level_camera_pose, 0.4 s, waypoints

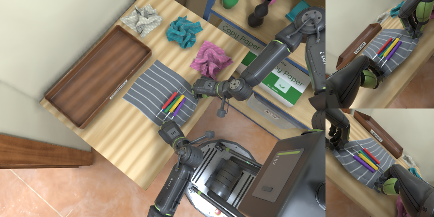R 156 917 296, -10 99 1, -89 -10 44, 0, tips 15 42 125, 23 48 125, 4 50 126, -12 47 122, -27 49 110. L 46 920 143, -3 100 8, 55 8 -83, 0, tips 16 -44 122, 21 -57 125, 4 -56 124, -13 -54 122, -28 -56 110. Base. Camera 933, 1 97 25, 100 -1 0
R539729324490599501411490544000t500500500i500500500m500500500r500500500l500500500 L512730286497600508555508417000t500500500i500500500m500500500r500500500l500500500 B500500500

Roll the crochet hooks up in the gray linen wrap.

R539727324490600501411491545000t501516494i498492496m501493496 L511727286497600508555508417001t500494498i500506498m500501501r500501500l500501500
